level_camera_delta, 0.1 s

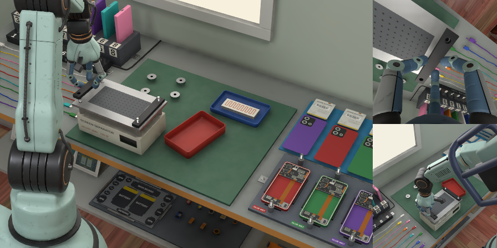R -298 1073 1400, 0 100 1, -86 0 51, 26, tips 0 -23 146, 17 11 145, -17 11 145. Base. Camera 1222, -1 66 75, 100 2 0

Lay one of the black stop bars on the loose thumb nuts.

R506480506500500500485t500506498i498496499m502494498 B500500500
